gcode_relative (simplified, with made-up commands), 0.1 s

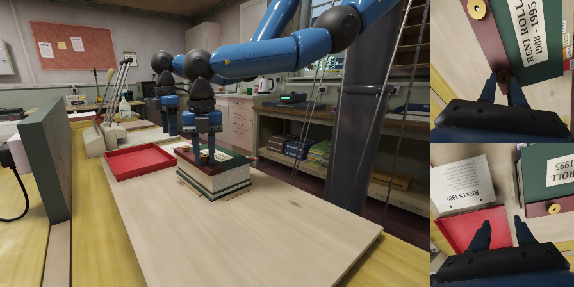R 588 -300 155, 0 0 -100, 0 100 0, 50. L 589 -62 128, 0 0 -100, -87 49 0, 27. Base. Camera 829 363 321, -52 -80 -30, -83 55 -3

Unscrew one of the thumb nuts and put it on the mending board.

T2 G91 G1 X-2.9 Y-2.3 Z1.0 A0.0 B0.0 C0.0 S18.1
